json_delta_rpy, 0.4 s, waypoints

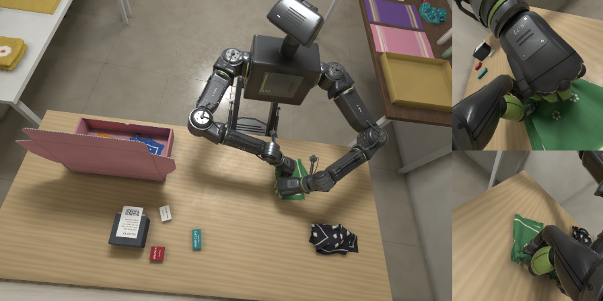R 398 71 27, 1 -1 -100, 1 100 -1, 0, tips 15 32 124, 21 48 125, 4 47 126, -13 47 122, -28 49 110. L 490 67 28, -1 1 -100, 1 100 1, 0, tips 17 -39 124, 21 -54 125, 5 -50 127, -13 -47 121, -28 -49 109. Base. Camera 835 -256 1082, -43 5 -90, -8 99 10

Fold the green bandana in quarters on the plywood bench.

{"right": {"position": {"x": 0.3, "y": -4.3, "z": 2.5}, "rotation": {"roll": -0.1, "pitch": 0.0, "yaw": 0.0}, "grip": 0.02, "thumb": {"thumb_x": 1.0, "thumb_y": -1.0, "thumb_z": 0.0}, "index": {"index_x": 1.0, "index_y": 14.0, "index_z": 2.0}, "middle": {"middle_x": -0.3, "middle_y": 16.1, "middle_z": 0.9}, "ring": {"ring_x": -1.0, "ring_y": 18.0, "ring_z": 1.0}, "little": {"little_x": -2.0, "little_y": 16.0, "little_z": 1.0}}, "left": {"position": {"x": 0.6, "y": -3.3, "z": 2.1}, "rotation": {"roll": -0.1, "pitch": 0.0, "yaw": 0.0}, "grip": 0.01, "thumb": {"thumb_x": -1.0, "thumb_y": 6.0, "thumb_z": -1.0}, "index": {"index_x": 0.0, "index_y": -10.0, "index_z": 0.0}, "middle": {"middle_x": -2.0, "middle_y": -14.0, "middle_z": 0.0}, "ring": {"ring_x": -1.0, "ring_y": -17.0, "ring_z": 2.0}, "little": {"little_x": -2.0, "little_y": -17.0, "little_z": 2.0}}, "base": {"forward": 0.0, "left": -0.2, "turn_left": 0.0}}
